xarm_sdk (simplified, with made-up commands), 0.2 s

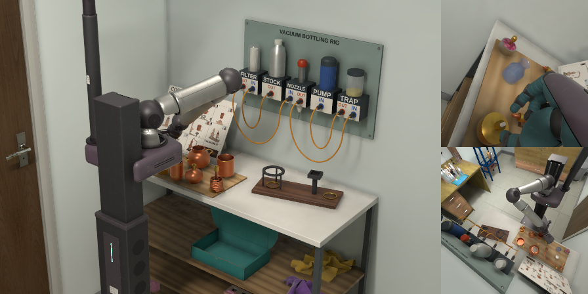R 386 246 85, 0 3 -100, 21 98 3, 15, tips 15 25 124, 15 68 126, 6 43 75, -10 40 66, -22 39 60. Base. Camera -1631 -1690 1354, 72 57 -40, 63 -78 1
arm.set_servo_cartesian([386.3, 246.2, 84.7, 178.5, -0.1, 167.8])
arm.set_gripper_position(136)
arm.move_thumb(14.9, 25.4, 124.4)
arm.move_index(15.4, 68.4, 125.6)
arm.move_middle(6.2, 43.2, 74.6)
arm.move_ring(-9.7, 40.5, 66.2)
arm.move_little(-21.5, 38.9, 59.9)
base.move(0.0, 0.0, 0.0)

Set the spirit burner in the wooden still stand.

arm.set_servo_cartesian([387.9, 246.0, 62.0, 178.6, -0.1, 167.4])
arm.set_gripper_position(139)
arm.move_thumb(14.7, 25.2, 124.4)
arm.move_index(15.2, 68.7, 125.6)
arm.move_middle(6.1, 43.2, 74.6)
arm.move_little(-21.3, 38.9, 60.0)
base.move(-0.1, 0.1, 0.0)
